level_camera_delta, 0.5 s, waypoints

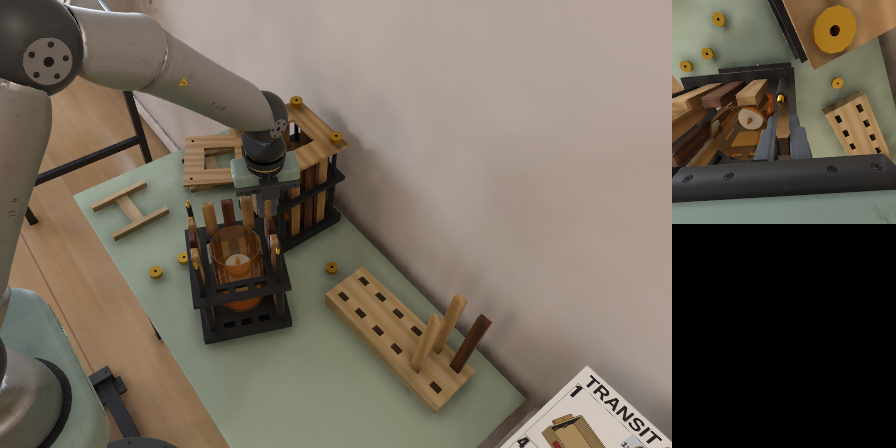R -82 737 619, -1 100 2, 96 1 26, 11. Base. Camera 985, 5 78 62, 100 -6 0

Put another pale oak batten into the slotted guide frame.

R500520500499500499489 B500500500
